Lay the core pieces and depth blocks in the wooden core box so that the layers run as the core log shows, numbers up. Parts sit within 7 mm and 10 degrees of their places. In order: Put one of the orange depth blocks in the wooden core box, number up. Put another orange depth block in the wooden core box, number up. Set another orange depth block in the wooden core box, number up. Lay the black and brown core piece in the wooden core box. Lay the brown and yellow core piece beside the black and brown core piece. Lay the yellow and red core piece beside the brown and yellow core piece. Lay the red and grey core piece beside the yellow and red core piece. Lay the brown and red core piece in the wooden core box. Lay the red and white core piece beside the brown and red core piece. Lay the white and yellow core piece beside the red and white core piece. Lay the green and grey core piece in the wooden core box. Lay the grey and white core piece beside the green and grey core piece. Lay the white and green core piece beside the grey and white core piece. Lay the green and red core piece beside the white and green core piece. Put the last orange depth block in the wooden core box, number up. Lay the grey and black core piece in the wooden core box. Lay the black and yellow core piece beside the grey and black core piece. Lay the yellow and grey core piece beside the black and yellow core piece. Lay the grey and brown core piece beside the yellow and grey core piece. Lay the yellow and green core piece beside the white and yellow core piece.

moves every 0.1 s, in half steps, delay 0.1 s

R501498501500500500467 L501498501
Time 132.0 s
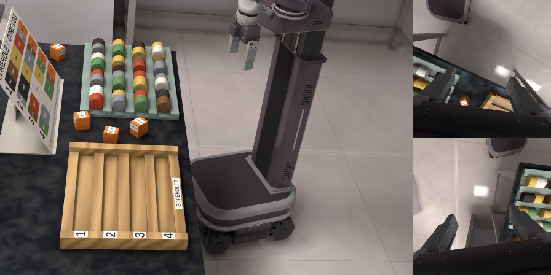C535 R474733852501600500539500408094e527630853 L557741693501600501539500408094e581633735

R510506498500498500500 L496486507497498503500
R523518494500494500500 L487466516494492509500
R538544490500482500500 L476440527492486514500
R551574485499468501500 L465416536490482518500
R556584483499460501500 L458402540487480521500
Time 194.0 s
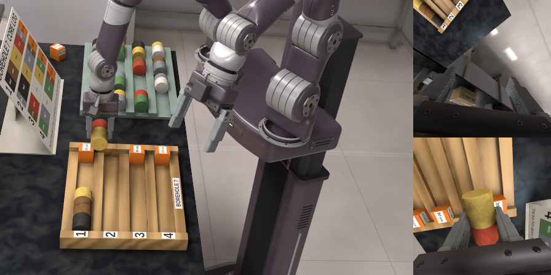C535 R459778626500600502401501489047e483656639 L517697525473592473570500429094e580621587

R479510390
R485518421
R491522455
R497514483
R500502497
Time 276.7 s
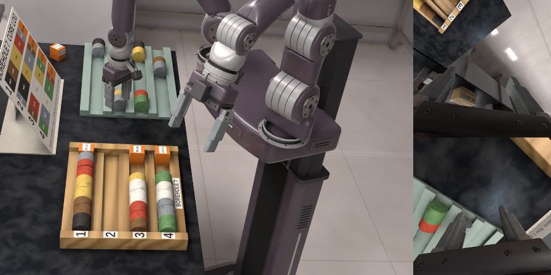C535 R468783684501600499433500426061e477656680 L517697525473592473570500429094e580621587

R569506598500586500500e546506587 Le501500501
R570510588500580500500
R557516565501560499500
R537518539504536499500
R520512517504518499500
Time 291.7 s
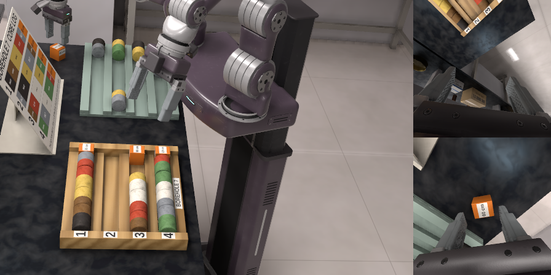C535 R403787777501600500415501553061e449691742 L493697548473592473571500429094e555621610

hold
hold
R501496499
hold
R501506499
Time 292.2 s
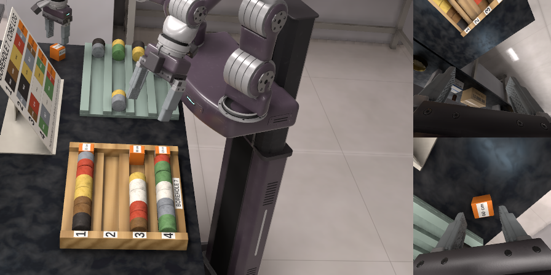C535 R403787777500600500416500554061e449691742 L493697548473592472571500429094e555621610

R501522501501498499500
R501538501
R501548501
R503540500
R501522499
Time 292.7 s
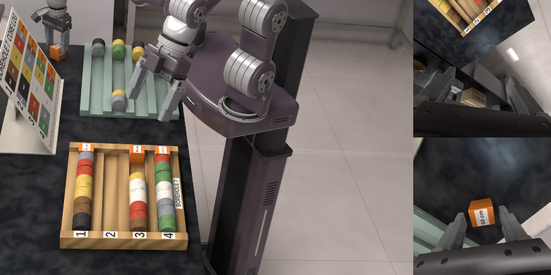C535 R403797777501600500415501553061e448699742 L493697548473592473571500429094e555621610

R501508499
hold
hold
R503498500501500501472
hold
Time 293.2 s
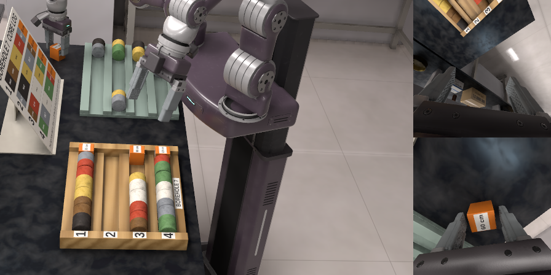C535 R403799777501600501415500553061e448702742 L493697548473592473571500430094e555621610

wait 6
R503496500
hold
hold
hold
R501478499
R503454497
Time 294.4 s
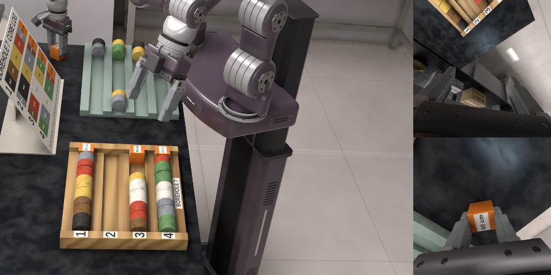C535 R403798778501600501415500553042e448701742 L493697548473592472571500429094e555621610

R506426491
R511410480499496499500
R525424446499486499500
R539448412499474499500
R546472391499458499500
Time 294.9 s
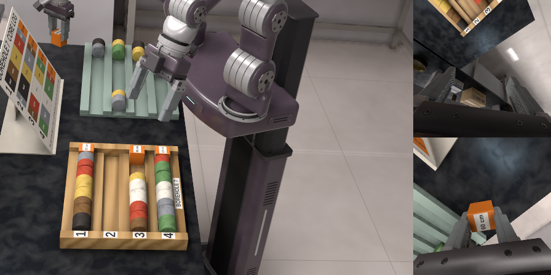C535 R406780770500600502411499546042e449680739 L493697548473592472571500430094e555621610

R547488384497442497500
R547496381497430497500
R546498382497424497500
R544498381499420499500
R544498378499418499500
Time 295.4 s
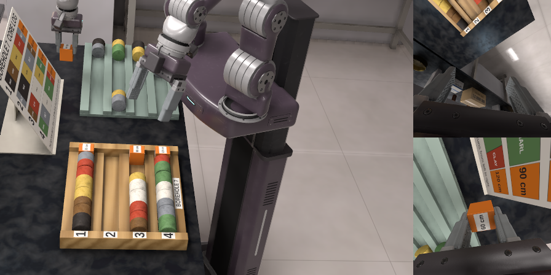C535 R419778739500600501401500487042e450660725 L493697548473592472571500430094e555621610

R546498379499416499500
R544498381496414499500
R543498385496414499500
R543500391499414499500
R541500395499414499500
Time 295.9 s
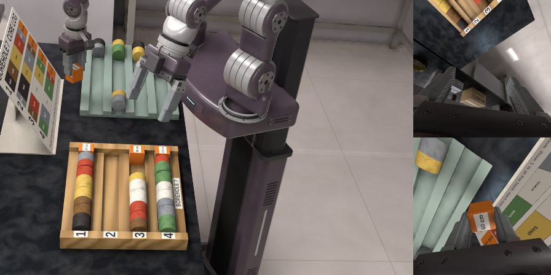C535 R430777707500600500441500420042e450653706 L493697548473592472571500430094e555621610

R540498396499414499500
R541498398499414499500
R542498401499414499500
R540498405500414500500
R542498406500414500500e533498423 Le500498500
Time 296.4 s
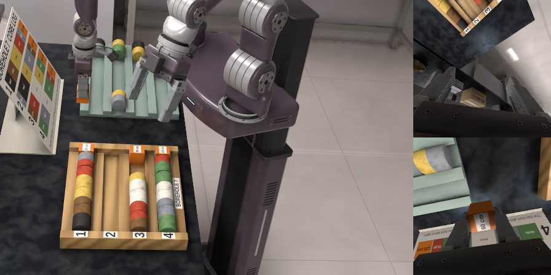C535 R442778680500600500518500402042e451651684 L493697548473592472571500430094e555621610

R540496408500414500500e539498426
R546496410500414500500e545500429 Le501502501
R549498410499414499500e543500427
R552500410499414499500e542500429
R556502409497414500500e549506430 Le500500500
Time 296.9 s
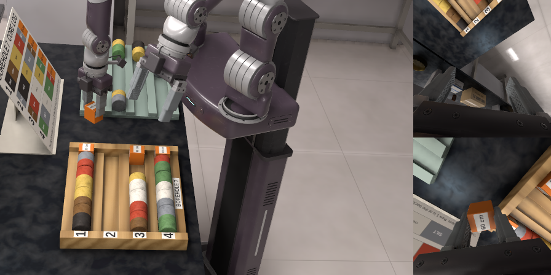C535 R453777655500600501584500445042e462650663 L493697548473592472571500430094e555621610

R560504405497416500500
R561514406500428500500
R559524415500444500500
R539532443499466499500
R518536476497486500500
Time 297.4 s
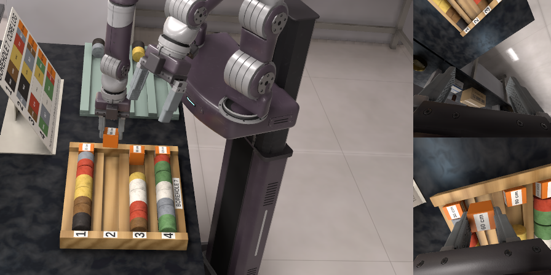C535 R469781632500600501600500507042e476654644 L494698547473592473571500430094e555621610

R506524494497496500500
hold
R501500501
hold
hold
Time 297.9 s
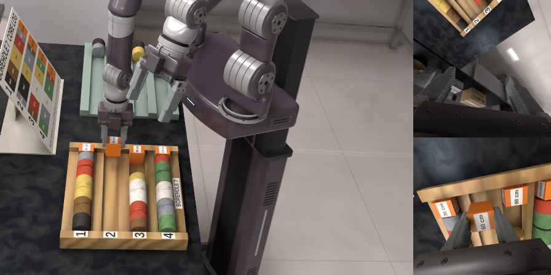C535 R470786630500600500599500511042e476659640 L493698547473592473571500429094e555621610

hold
hold
R500500503
R499500504
hold
hold
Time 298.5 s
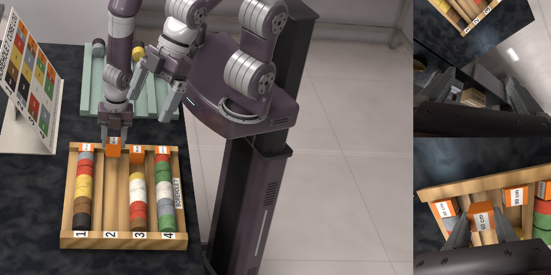C535 R470786630500600500599500511042e476659640 L493698547473592473571500429094e555621610

hold
R499502507
R497504511
R496504513e486504492 Le500498500
R499506513500498500500e482504490
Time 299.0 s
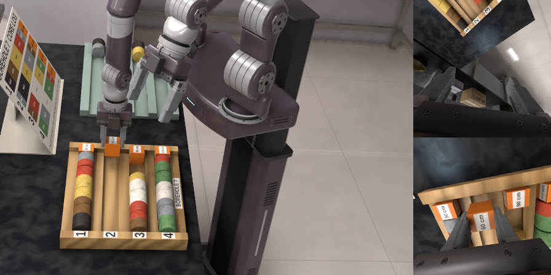C535 R469787632500600500599500511042e475660640 L493698547473592473571500429094e555621610

R500512508e486510489 Le499496499
R501516504e491516492
R501518501
R501518504
R501516504
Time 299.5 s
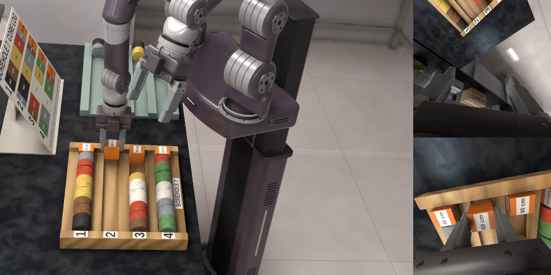C535 R469791633500600500599500511042e472663638 L493698547473592473571500429094e555621610

R500512503
R501514504
R500516506
R499510507
R500504508
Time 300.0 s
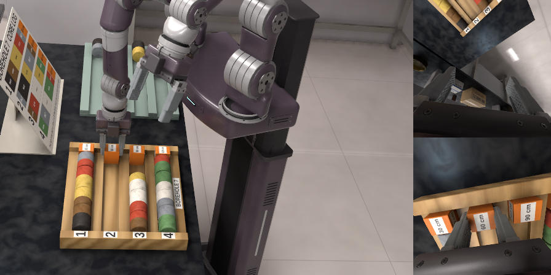C535 R469795634500600500599500511042e470668636 L493698547473592473571500429094e555621610

R501502507
hold
hold
R501500504500500500519
hold
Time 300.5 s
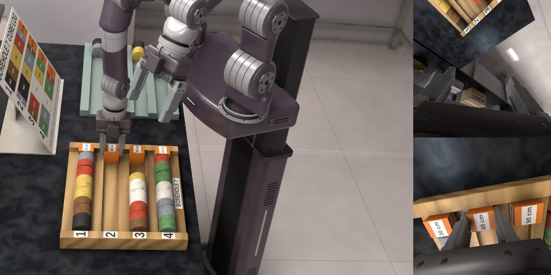C535 R469796634500600500599500511042e470668636 L493698547473592473571500429094e555621610

hold
R500498500
R501486501
R500466503
R497452523
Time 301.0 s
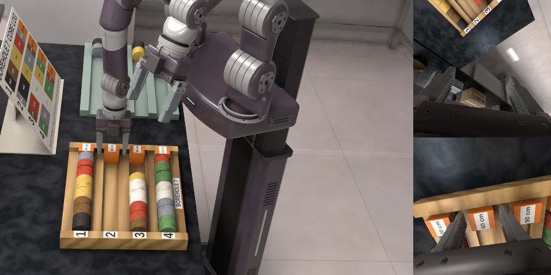C535 R469794635500600500599500511061e470667637 L493698547473592473571500429094e555621610

R491444561
R482454595
R477474618503500500500
R476488628
R476496630
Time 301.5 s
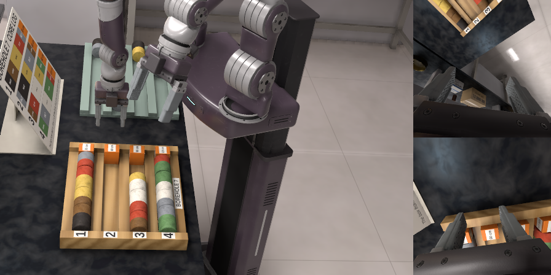C535 R464783656501600499599499511061e464656653 L493698547473592473571500429094e555621610

R477500632
R480500632
R480500632
R479498630
R479498630
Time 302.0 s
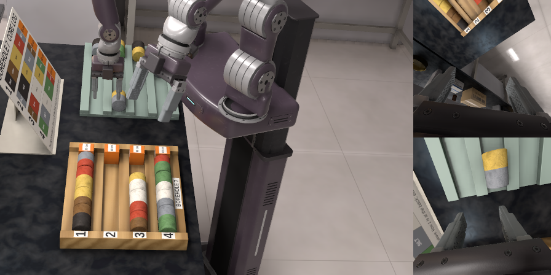C535 R457783691501600498599499512061e450656688 L493697548473592473571500429094e555621610

R477500629
R477500629
R476498628
R477498620
R478498613
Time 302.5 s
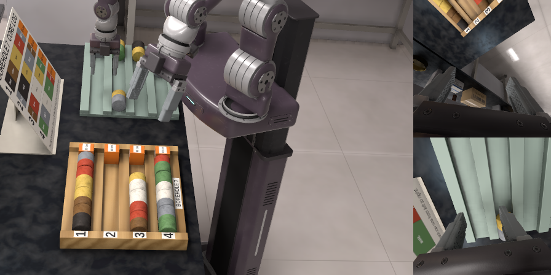C535 R451783726501600499599499512061e456656721 L493697548473592473571500429094e555621610

R478496613501500501500
R480496620
R479498627
R479498630
R479498630504500499500
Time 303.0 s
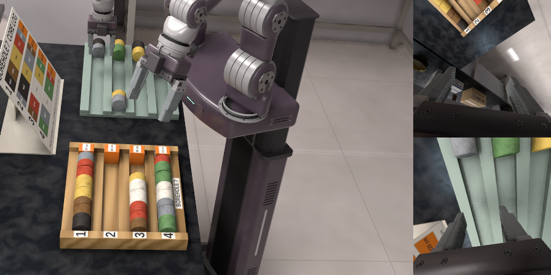C535 R444783758500600499599500512061e463660739 L493697548473592473571500429094e555621610

R479500627
R478504616
R485510586
R492512554
R497508525
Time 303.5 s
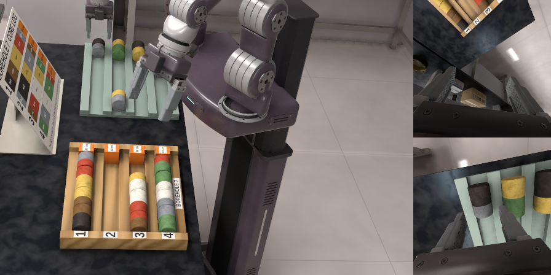C535 R438785787501600500599499512061e465673751 L493697548473592473571500429094e555621610

hold
hold
hold
hold
hold
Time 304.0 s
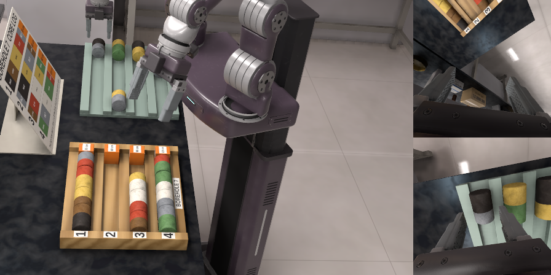C535 R438786789501600501599499512061e466675753 L493697548473592473571500429094e555621610

hold
R500498497
hold
hold
R503500497
R503516497
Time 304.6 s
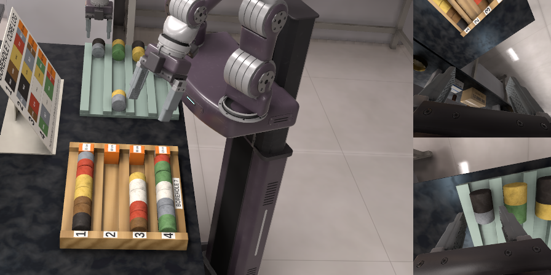C535 R438786789501600501599499512061e465675752 L493697548473592472571500429094e555621610

R504536499499502501500
R504550499
R503552497500500500500
R501536499
R501516499
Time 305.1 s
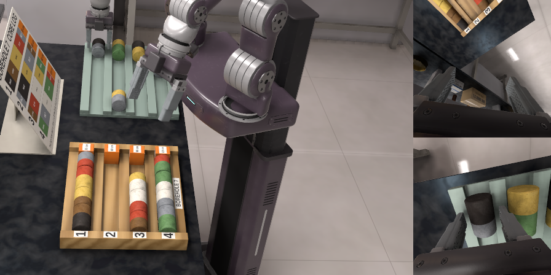C535 R438797789501600500599499511061e464684755 L493697548473592472571500429094e555621610

hold
hold
R501498499
R501498499500500500472
hold
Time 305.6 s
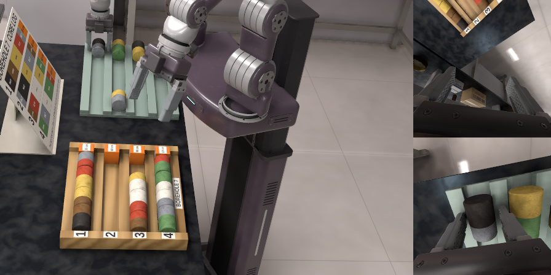C535 R438799789501600500599499511058e464686755 L493697548473592473571500430094e555621610

R501498499
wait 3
R501478499
R500454497
R503424489
R507408473
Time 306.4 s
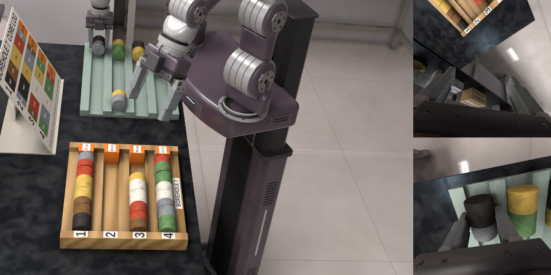C535 R438794789501600500599499511047e465682754 L493697548473592472571500429094e555621610

R512422436
R516450401
R519476381
R520490374
R520496371
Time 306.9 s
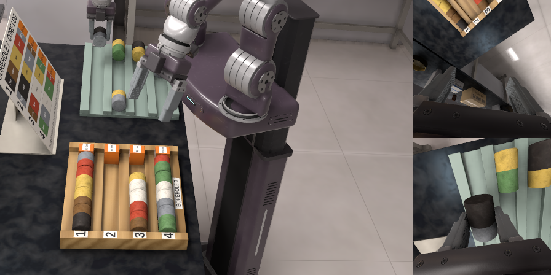C535 R442778769500600501599499511047e466661742 L493697548473592472571500430094e555621610

R521498370497500500500
R523498371
R523498371e473480439 Le501500499
R521498370e468484432
R520500371e470490422
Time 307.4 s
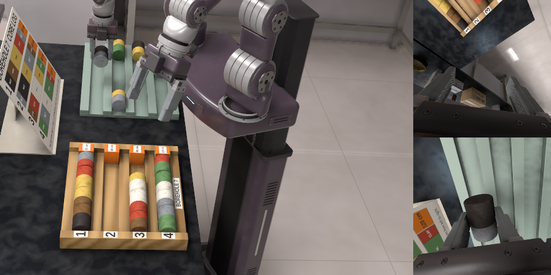C535 R447778735500600501599500511047e461652726 L493697548473592472571500430094e555621610

R521500373500500500500e472496411
R523498374e478498397
R521496373e488498390
R520496371e496498384
R520496371496500501500e506500380
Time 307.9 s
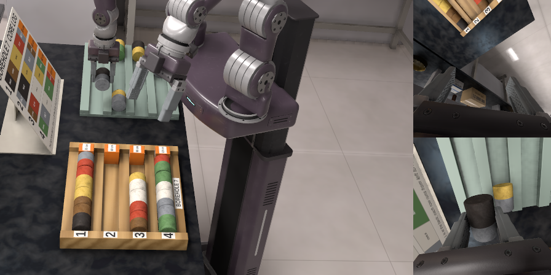C535 R453778700500600502599500511047e454651699 L493697548473592472571499430094e555621610

R521498373e519500381
R523498374e530500384
R523498374
R521498373
R520498374496500499500
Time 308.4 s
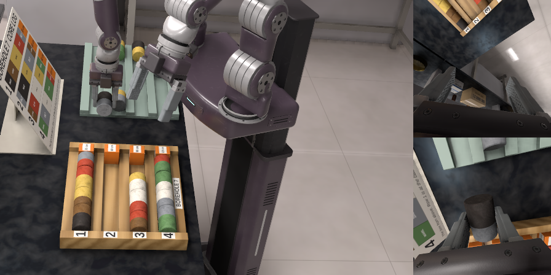C535 R459778665499600502599501510047e460651665 L493697548473592472571500430094e555621610

R520496374
R519494373e559508440 Le500498500
R517492368
R519492370
R524496372
